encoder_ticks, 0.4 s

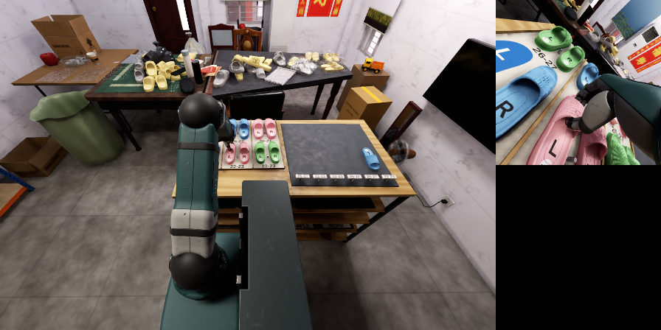R joints 93 43 99 -2 -7, 42 -629 45, -7 -5 -100, 5 -100 5, 32, tips 15 23 123, 21 70 125, 4 71 125. Torso joints 599. Base. Head -90 50. Camera -60 95 746, 0 -64 -77, -100 0 0
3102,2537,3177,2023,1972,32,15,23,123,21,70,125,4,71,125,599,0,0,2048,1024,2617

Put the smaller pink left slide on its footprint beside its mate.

3102,2535,3177,2023,1972,32,15,22,123,21,70,125,4,71,125,599,0,0,2048,1025,2617
